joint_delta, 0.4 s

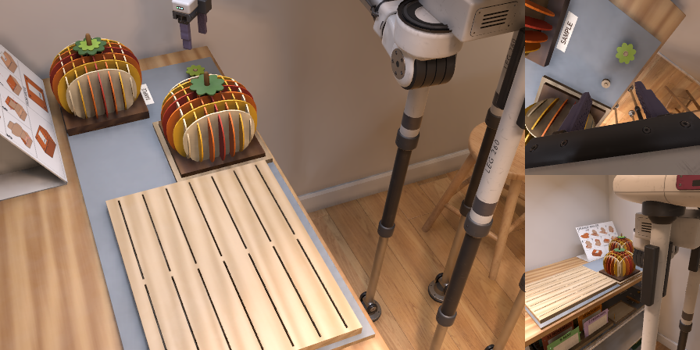R joints 95 97 -85 83 -84 96 -147, 587 -460 163, -1 0 -100, -70 -72 0, 69. Torso joints 680. Base. Camera 926 901 1016, -26 -68 -69, -94 35 1

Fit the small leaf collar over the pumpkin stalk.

R491446450418448444421500 B500500500
